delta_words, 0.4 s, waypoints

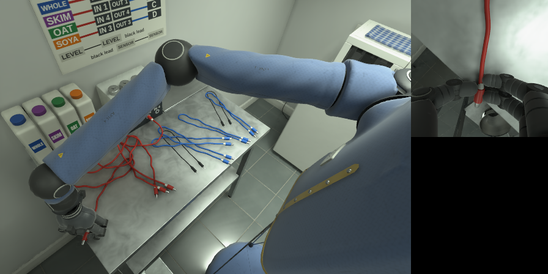R -328 896 262, 0 100 -6, 100 0 1, 6, tips 0 -14 156, 15 13 159, -15 16 159. Base. Camera 898, 8 77 63, 100 -10 0

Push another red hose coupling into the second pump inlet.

R up 17 away 1 tipnear 3 close 6t500509496i500493497m500491496
